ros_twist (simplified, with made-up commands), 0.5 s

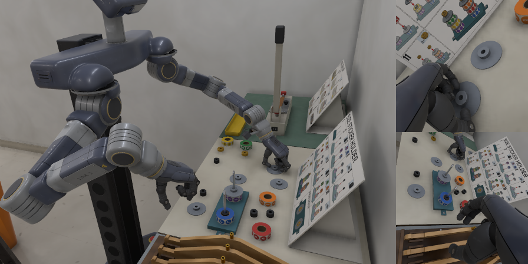R 360 -328 208, 1 1 -100, 54 84 1, 44, tips 15 17 124, 24 76 125, 6 76 125, -10 40 66, -21 39 59. L 551 182 -2, 0 0 -100, -94 35 0, 23, tips 17 -20 106, 17 -73 107, 7 -44 74, -10 -40 66, -21 -39 59. Base. Camera 637 -874 697, -32 83 -45, 94 34 -5

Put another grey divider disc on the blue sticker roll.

right_twist: {linear: {x: 0.000, y: 0.000, z: 0.000}, angular: {x: 0.00, y: 0.00, z: 0.00}}
right_gripper: {position: 0.044}
right_thumb: {thumb_x: 0.000, thumb_y: 0.000, thumb_z: 0.000}
right_index: {index_x: 0.000, index_y: 0.000, index_z: 0.000}
right_middle: {middle_x: 0.000, middle_y: 0.000, middle_z: 0.000}
right_ring: {ring_x: 0.000, ring_y: 0.000, ring_z: 0.000}
right_little: {little_x: 0.000, little_y: 0.000, little_z: 0.000}
left_twist: {linear: {x: 0.000, y: 0.000, z: 0.000}, angular: {x: 0.00, y: 0.00, z: 0.00}}
left_gripper: {position: 0.014}
left_thumb: {thumb_x: 0.000, thumb_y: -0.009, thumb_z: 0.000}
left_index: {index_x: 0.000, index_y: 0.014, index_z: 0.001}
left_middle: {middle_x: 0.000, middle_y: 0.000, middle_z: 0.000}
left_ring: {ring_x: 0.000, ring_y: 0.000, ring_z: 0.000}
left_little: {little_x: 0.000, little_y: 0.000, little_z: 0.000}
cmd_vel: {linear: {x: 0.000, y: 0.000}, angular: {z: 0.000}}
